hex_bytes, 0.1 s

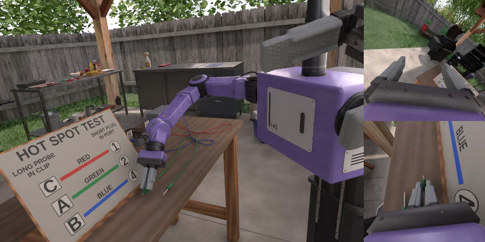R -168 481 756, -23 73 -64, -94 0 34, 12. L 95 44 194, -96 21 -16, -23 -37 90, 94. Base. Camera 515, -3 32 95, 100 9 0

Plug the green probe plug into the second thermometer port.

7B682D70B79E7F9871FF7800800800800800800000800800800
